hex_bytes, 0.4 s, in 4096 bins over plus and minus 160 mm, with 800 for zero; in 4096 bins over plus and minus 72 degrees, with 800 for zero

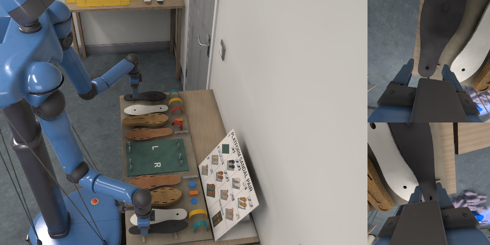R -113 1457 822, 0 100 -1, 8 -1 -100, 40. L -237 1458 1722, 0 100 0, 19 0 -98, 74. Base. Camera 1526, 3 70 71, 100 -4 0

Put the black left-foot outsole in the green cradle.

813368736800800800AD6800800800800800800367800800800
